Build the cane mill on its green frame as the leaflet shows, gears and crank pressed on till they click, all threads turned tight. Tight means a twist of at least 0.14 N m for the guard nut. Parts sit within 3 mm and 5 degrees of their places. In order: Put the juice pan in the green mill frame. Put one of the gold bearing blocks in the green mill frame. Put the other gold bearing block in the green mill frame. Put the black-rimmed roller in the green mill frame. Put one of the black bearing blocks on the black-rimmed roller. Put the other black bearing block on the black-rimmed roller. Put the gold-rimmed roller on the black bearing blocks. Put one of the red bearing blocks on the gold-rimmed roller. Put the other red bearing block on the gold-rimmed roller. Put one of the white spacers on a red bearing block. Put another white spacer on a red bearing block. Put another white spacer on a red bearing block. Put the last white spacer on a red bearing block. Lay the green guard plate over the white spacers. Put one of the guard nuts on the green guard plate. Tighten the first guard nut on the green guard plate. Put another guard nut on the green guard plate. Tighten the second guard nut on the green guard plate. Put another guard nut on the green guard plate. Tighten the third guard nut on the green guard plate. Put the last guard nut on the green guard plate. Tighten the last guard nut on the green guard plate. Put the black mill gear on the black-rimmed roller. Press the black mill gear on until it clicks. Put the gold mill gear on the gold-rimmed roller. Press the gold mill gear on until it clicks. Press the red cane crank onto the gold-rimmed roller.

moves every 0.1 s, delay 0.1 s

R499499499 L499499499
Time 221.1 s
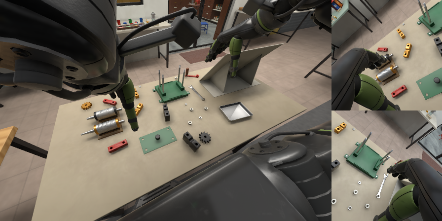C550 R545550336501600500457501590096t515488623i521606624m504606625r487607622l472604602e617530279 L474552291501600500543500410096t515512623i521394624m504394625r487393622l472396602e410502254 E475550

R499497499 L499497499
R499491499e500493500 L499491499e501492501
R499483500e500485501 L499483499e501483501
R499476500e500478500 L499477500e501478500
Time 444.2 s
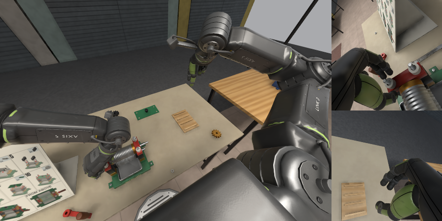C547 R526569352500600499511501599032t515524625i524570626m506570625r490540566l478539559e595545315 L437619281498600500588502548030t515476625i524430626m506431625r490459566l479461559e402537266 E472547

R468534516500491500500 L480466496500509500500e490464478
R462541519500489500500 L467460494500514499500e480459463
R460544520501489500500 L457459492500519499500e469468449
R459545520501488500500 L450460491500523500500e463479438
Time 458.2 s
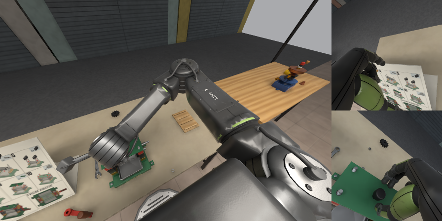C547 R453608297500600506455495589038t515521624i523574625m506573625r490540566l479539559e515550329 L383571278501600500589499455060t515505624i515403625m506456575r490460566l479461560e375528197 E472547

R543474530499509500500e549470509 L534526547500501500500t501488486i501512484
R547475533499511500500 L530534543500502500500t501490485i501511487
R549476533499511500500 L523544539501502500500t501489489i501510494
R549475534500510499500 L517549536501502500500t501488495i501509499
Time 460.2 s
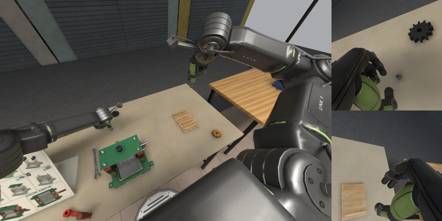C547 R527569351500600500512500599038t515521624i523574625m506573625r490540566l479539559e596543314 L405648343501600500585499448013t517473607i518433608m506457574r490460566l478461560e401564267 E472547

R499499498 L498499499
R498499497
L498498498
hold
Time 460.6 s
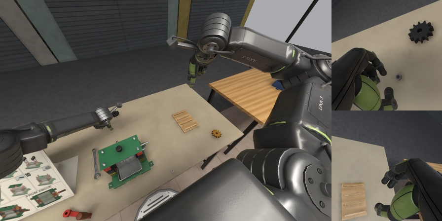C547 R526569351500600500512500599038t515521624i523574625m506573625r490540566l479539559e596542314 L405648343501600500585499448013t517473607i518433608m506457574r490460566l478461560e401564266 E472547

hold
hold
L498508504500495501500
L496518509500491501500
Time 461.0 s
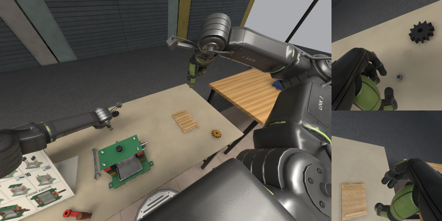C547 R526569351500600500512500599038t515521624i523574625m506573625r490540566l479539559e596543314 L405648343500600500586500449013t517473607i518433608m506457574r490460566l478461560e401564266 E472547

L497523509500490500500
L497521507501491500500
L498515503
L499509500
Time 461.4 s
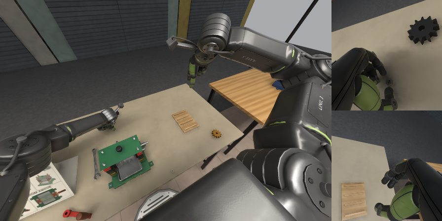C547 R526569351500600500512500599038t515521624i523574625m506573625r490540566l479539559e596542314 L403658347500600500592500461013t517473607i518433608m506457574r490460566l478461560e410572270 E472547

hold
hold
hold
Lt500495500i500505500
hold
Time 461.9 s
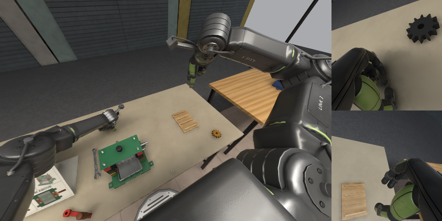C547 R526569351500600500512500599038t515521624i523574625m506573625r490540566l479539559e596542314 L403659348500600500592500461013t517473607i518433608m506457574r490460566l478461560e411575271 E472547

hold
Li500505501
Lt500499500
Lt500498500i500505500
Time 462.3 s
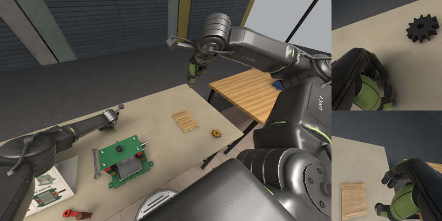C547 R526569351500600500512500599038t515521624i523574625m506573625r490540566l479539559e596542314 L403659348500600500592500461006t517468607i518438608m506457574r490460566l478461560e411575271 E472547

Lt501497500i501505500
Lt501496500i501505500
Lt500500499i500501499
Lt500497497i500503497m500500497r500500497l501500497
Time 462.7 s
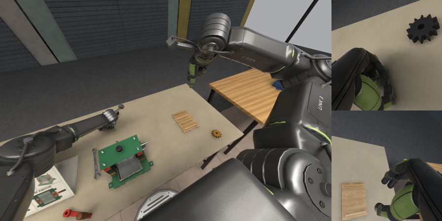C547 R526569351500600500512500599038t515521624i523574625m506573625r490540566l479539559e596542314 L403659348500600500592500461002t518467607i519442608m506457574r490460566l478461560e411574271 E472547

hold
L500496499i501504499m500500497r500500497
L500490498t500497499m500500497r500500497l501500498
L499484499m500500497r500500497l500500498
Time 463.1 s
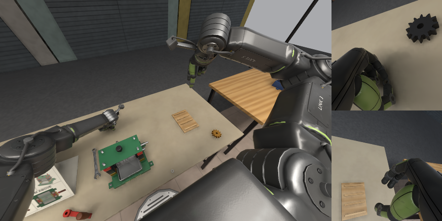C547 R526569351500600500512500599038t515521624i523574625m506573625r490540566l479539559e596542314 L403659347500600500592500461002t518466606i518442607m506457571r490460563l479461557e411574271 E472547

L499481499m500500497r500500497l500500498
L499483498m500500497r500499497l500500498
L499487498
Lm500500497l500499498
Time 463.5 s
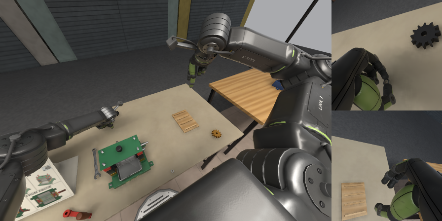C547 R526569351500600500512500599038t515521624i523574625m506573625r490540566l479539559e596542314 L403652347500600500592500461001t518466606i519442608m506457568r490460560l479461554e408570270 E472547

L500497499
Lm500499498r499499499l500499499
hold
L501497498500498500500
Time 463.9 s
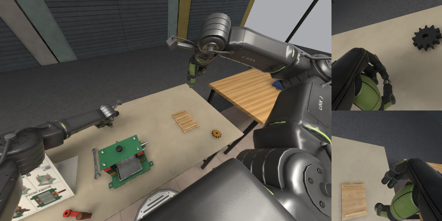C547 R526569351500600500512500599038t515521624i523574625m506573625r490540566l479539559e596542314 L403651347500600500592500461002t518466606i519442608m506456565r490459558l478460553e408569270 E472547

L512490493500492500500
L524481488500485500500
L536472484500479500500
L542468481500474500500
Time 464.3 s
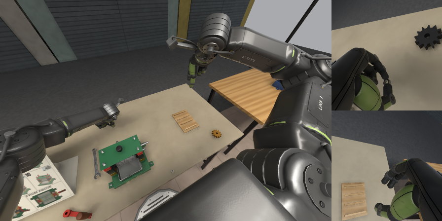C547 R526569351500600500512500599038t515521624i523574625m506573625r490540566l479539559e596542314 L409647345500600500596500472002t518466606i519442608m506456564r490459558l478460552e410566272 E472547

L546465479500472501500e523495511
L547464479499471500500e525507510
L546465479499471499500e527506510
L545466478499471500500
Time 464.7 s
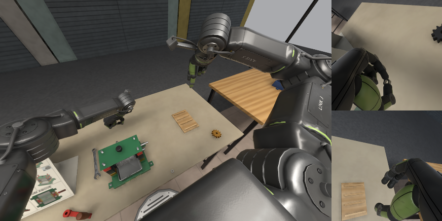C547 R526569351500600500512500599038t515521624i523574625m506573625r490540566l479539559e596542314 L428632338499600501599501513002t518466606i519442608m506456564r490459558l478460552e418564276 E472547

L546465478500471500500e533482512
L546466477500471500500e534466511
Re501499499 L543470473499473500500e528464507
L538478467499475500500e517474502
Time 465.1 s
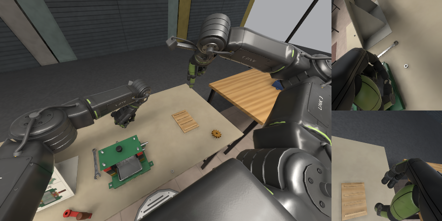C547 R526569351500600500512500599038t515521624i523574625m506573625r490540566l479539559e596543314 L448618329499600501585500553002t518466606i519442608m506456564r490459558l478460552e430557280 E472547

L531489457499477499500e500485499
L524498449499480499500e485501497
L519502447500483499500e478514496
L516504450500485499500e481513496
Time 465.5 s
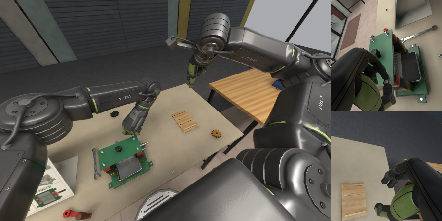C547 R526569351500600500512500599038t515521624i523574625m506573625r490540566l479539559e595542314 L463612312499600500563500578002t518466606i519442608m506456564r490459558l478460552e430549280 E472547

L512503462499488499500
L508501475499492499500
L505500487
L501500495
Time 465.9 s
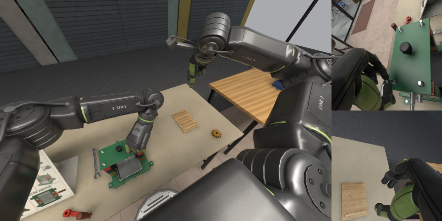C547 R526569351500600500512500599038t515521624i523574625m506573625r490540566l479539559e596542314 L469614296499600501548500588002t517466606i519442608m506456564r490459558l478460552e424553279 E472547

hold
hold
hold
L498501500i500505497r500499499l500499500
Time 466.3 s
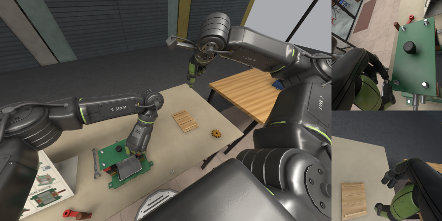C547 R526569351500600500512500599038t515521624i523574625m506573625r490540566l479539559e596542314 L469614295500600500548500588002t517466606i519442608m506456564r490459558l478460552e423553279 E472547

L496503501
L495504501
L496504500
L497504499
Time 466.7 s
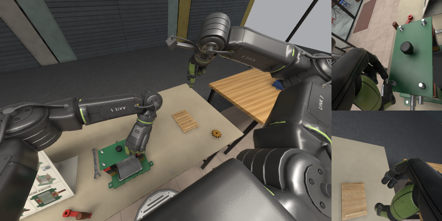C547 R526569351500600500512500599038t515521624i523574625m506573625r490540566l479539559e595542314 L468615296500600500548500588002t518466606i518442608m506456564r490458557l478459552e423554278 E472547

L499503499
L500502499
hold
L499501498500504500500
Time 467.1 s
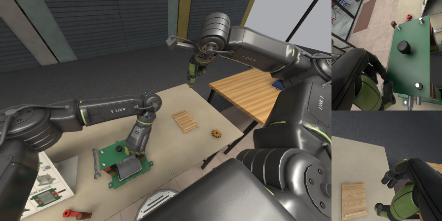C547 R526569351500600500512500599038t515521624i523574625m506573625r490540566l479539559e596542314 L467617296500600500548500588002t518466606i518442608m506456564r490458557l478459552e423555278 E472547

L499502498500508500500
L500502498500513500500
L500502499500518500500
Re500500500 L499501499501526500500e505507501
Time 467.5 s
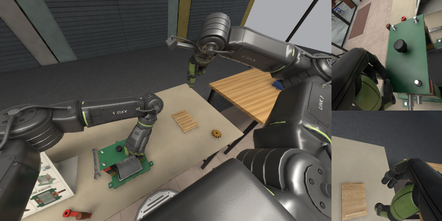C547 R526569351500600500512500599038t515521624i523574625m506573625r490540566l479539559e596542314 L467618296500600500557500582002t518466606i518443608m506456564r490458557l478459552e424555279 E472547

L499502499501534500500
L498502499500544500500
L498501499500553500500e497496500
L498501499500556500500e489503497
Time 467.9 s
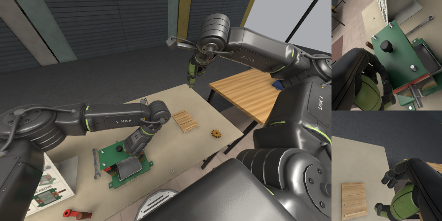C547 R526569351500600500512500599038t515521624i523574625m506573625r490540566l479539559e596542314 L467619296500600500590500543002t518466606i518442608m506456564r490458557l478459552e425555279 E472547

L498501500500556500500e483505495
L499501500500557500500e477503492
L499501500500557500500
L499501500500556500500
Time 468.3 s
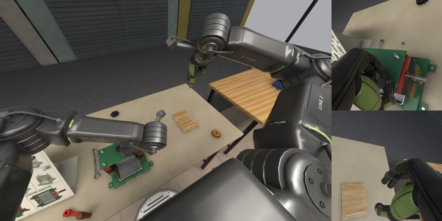C547 R526569351500600500512500599038t515521624i523574625m506573625r490540566l479539559e595542314 L466619297500600500592500460002t517466606i518442608m506456564r490458557l478459552e417555277 E472547

L500501500500557500500
L500501499500557499500
L501501499500557499500
L501501499500557500500
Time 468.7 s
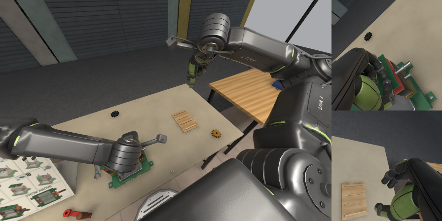C547 R526569351500600500512500599038t515521624i523574625m506573625r490540566l479539559e596542314 L466619298500600500531500405002t517466606i518442608m506456564r490458557l478459552e402546267 E472547

L501501498500557500500
L501501498500550499500
L501501497500545499500
L501500497500537499500t500499500i500503499e513461498
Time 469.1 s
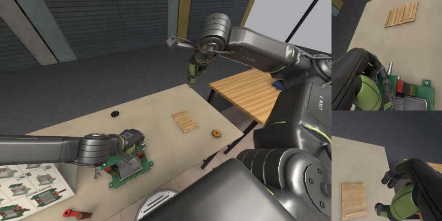C547 R526569351500600500512500599038t515521624i523574625m506573625r490540566l479539559e596542314 L467619298499600499452499412002t517466606i518442608m506456564r490458557l478459552e390538254 E472547

L500499498500521498500i500501500
L499499499500507499500t501502500i500498500
Lt500504500i499496500
Lt500506500i499493500m500500501r500500501l500500501
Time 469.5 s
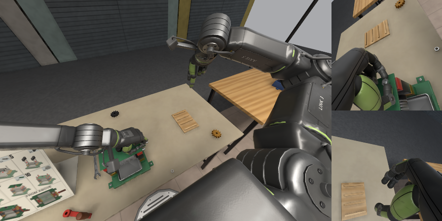C547 R526569351500600500512500599038t515521624i523574625m506573625r490540566l479539559e596542314 L467619298500600499424500435003t517467606i518441608m506456564r490458557l478459552e394527254 E472547

Lt500504500i499494500m500501505r500501504l500500502
Lm500501507l501502505
L500499499500495500500i500499500m500501507l501501503
L500500499500480500500m500500505r500500502
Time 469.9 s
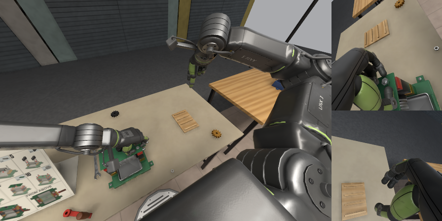C547 R526569351500600500512500599038t515521624i523574625m506573625r490540566l479539559e596542314 L467619298500600499424500435011t517472606i517434608m506457569r490459560l478459555e394527254 E472547

L499500499500465500500r500500502l500500502
L497498500501456500500r500500502e498535509
L498498500501449501500m500500501r500500502
L500499499501444501500r500500502l500500501
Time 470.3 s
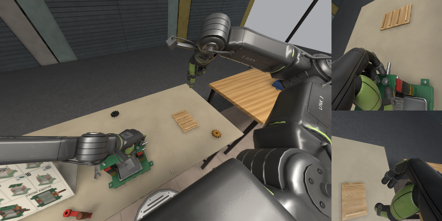C547 R526569351500600500512500599038t515521624i523574625m506573625r490540566l479539559e596542314 L466620298500600499461499408011t517472606i518434608m506457573r490459563l478460558e389541255 E472547

L501499498501441500500e540518538
L501499498500441501500
L500500497499442501500r500501501l501501501e547515531
L500500496499442501500e546509525
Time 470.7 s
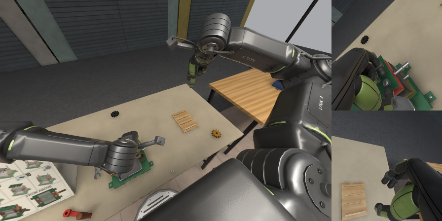C547 R526569351500600500512500599038t515521624i523574625m506573625r490540566l479539559e596542314 L466619298501600500545500411011t517472606i517434608m506457574r490459565l478460559e404550269 E472547

L501499496500442501500r500501501e537522518
L501499497500442501500e533516514
L500501497499442501500e528500511
L501499498499442501500e520496507
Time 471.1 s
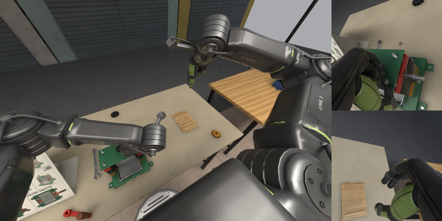C547 R526569351500600500512500599038t515521624i523574625m506573625r490540566l479539559e596542314 L466620297501600501598499478011t517472606i517434608m506457574r490460566l479461560e420557277 E472547

L502498498500441500500e512501504
L501499498500442500500
L500499499500443500500
L500499500500442500500
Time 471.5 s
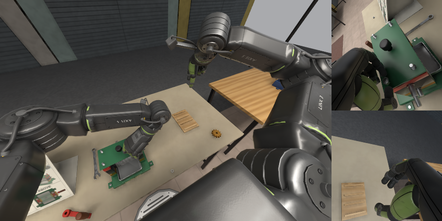C547 R526569351500600500512500599038t515521624i523574625m506573625r490540566l479539559e595542314 L467619296500600500579500561011t517472606i518434608m506457574r490460566l479461560e425557279 E472547

L500499500500442500500
L500499500500443500500e475501490
L500500500501443500500e468495486
L499499500501442500500
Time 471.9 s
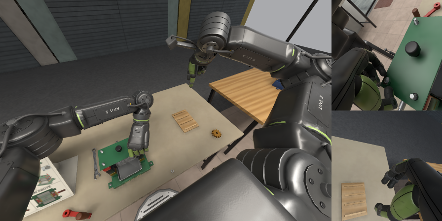C547 R526569351500600500512500599038t515521624i523574625m506573625r490540566l479539559e596542314 L468619297500600499504501600011t517472606i518434608m506457574r490460566l479461560e417561276 E472547

L499499500500442500500e459508476
L499499500500442500500t500495500i500505500
L499500500501442500500
L499499499501453499500i501505500
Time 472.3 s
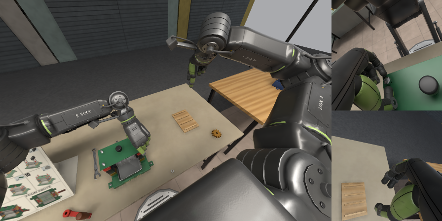C547 R526569351500600500512500599038t515521624i523574625m506573625r490540566l479539559e596542314 L468619298499600499425500566010t517471606i517435608m506457574r490460566l479461560e400562266 E472547

L499499498501475499500i501505500
L500500498501492500500t500499500i501505500
L500500499501498500500t500498500i500505500
Lt500500499i500502499
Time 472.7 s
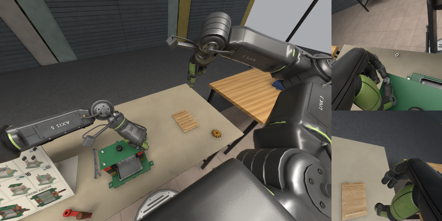C547 R526568351500600500512500599038t515521624i523574625m506573625r490540566l479539559e596542314 L468619298500600499404500526003t517467606i519441608m506457574r490460566l479461560e392561259 E472547

L499500499500501500500t501496498i501504497m500500498r500499498l500500498
L499500498500513500500t501493496i502507495m500500497r500500497
L500499498500536500500t501492496m500500497r500500497l501500497
L500499498500552500500t500492497i501509496m500500497r500500497
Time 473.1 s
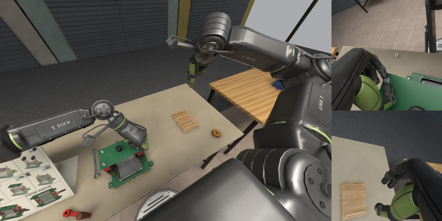C547 R526569351500600500512500599038t515521624i523574625m506573625r490540566l479539559e596542314 L467620298500600500406500533001t518466605i519442608m506457572r490460564l479461558e392561260 E472547

L500499497500557500500m500500497r500500497l501499497
L500499497501558500500i501510495m500500497r500500497
R499498498 L499499497501558500500m500500497r500500497l500500498
L498499497500558501500m500500497r500499497l500500498
